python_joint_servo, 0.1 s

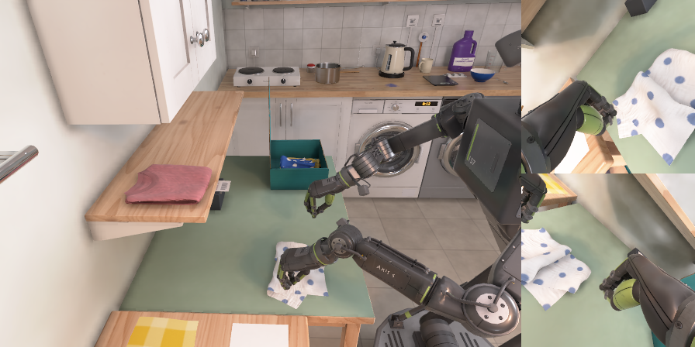R joints 49 23 -61 107 11 -87 61, 535 -53 939, 21 -1 -98, 98 2 21, 0, tips 11 43 120, 22 48 125, 4 51 126, -12 51 122, -28 53 109. L joints 48 35 -51 86 39 -57 20, 612 181 892, 12 1 -99, -93 34 -11, 0, tips 12 -43 122, 22 -49 125, 4 -51 126, -13 -51 121, -28 -53 109. Torso joints 458. Base. Camera 647 851 1625, 6 -86 -51, -100 -5 -3
right.servo_j([0.857, 0.394, -1.062, 1.869, 0.190, -1.521, 1.061])
right.gripper.move(0.000)
right.move_thumb(0.011, 0.043, 0.120)
right.move_index(0.022, 0.048, 0.125)
right.move_middle(0.004, 0.051, 0.126)
right.move_ring(-0.012, 0.051, 0.122)
right.move_little(-0.028, 0.053, 0.109)
left.servo_j([0.841, 0.613, -0.884, 1.503, 0.684, -0.999, 0.347])
left.gripper.move(0.000)
left.move_thumb(0.012, -0.043, 0.122)
left.move_index(0.022, -0.049, 0.125)
left.move_middle(0.004, -0.051, 0.126)
left.move_ring(-0.013, -0.051, 0.121)
left.move_little(-0.028, -0.053, 0.109)
torso.move(0.458)
base.move(0.000, 0.000, 0.000)

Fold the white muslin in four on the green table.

right.servo_j([0.841, 0.309, -1.080, 1.804, 0.139, -1.562, 1.118])
right.move_thumb(0.010, 0.044, 0.120)
right.move_index(0.022, 0.047, 0.125)
right.move_middle(0.004, 0.050, 0.125)
left.servo_j([0.840, 0.607, -0.887, 1.483, 0.690, -0.994, 0.338])
left.move_thumb(0.011, -0.043, 0.122)
left.move_index(0.022, -0.049, 0.126)
left.move_middle(0.004, -0.049, 0.125)
